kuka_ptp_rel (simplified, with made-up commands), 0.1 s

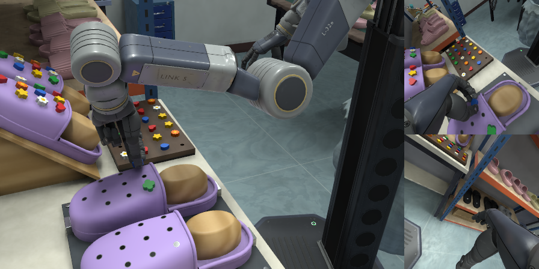R joints 85 -39 17 122 47 -91 -101, 139 -287 12, 0 0 -100, 100 0 0, 96, tips 15 -12 123, 21 106 124, 4 106 125, -13 107 122, -28 104 102. L joints 26 48 -14 56 36 -112 -83, 510 303 103, -20 19 -96, -15 96 23, 10, tips 14 -34 124, 24 -59 125, 6 -59 125, -10 -42 57, -21 -42 52. Torso joints 630. Base. Camera 456 934 523, -8 -86 -51, -100 9 1

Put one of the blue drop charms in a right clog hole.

L: PTP_REL {A1 0.10, A2 -0.16, A3 -0.03, A4 0.04, A5 -0.04, A6 0.08, A7 -0.13}
L: GRIP(0.0)
L: SET_thumb({thumb_x -0.9, thumb_y 2.3, thumb_z 1.2})
L: SET_index({index_x 1.0, index_y -0.9, index_z 1.0})
L: SET_middle({middle_x -0.5, middle_y -1.0, middle_z 0.0})
L: SET_ring({ring_x 0.1, ring_y -1.2, ring_z -1.0})
L: SET_little({little_x -1.6, little_y -0.7, little_z -0.2})
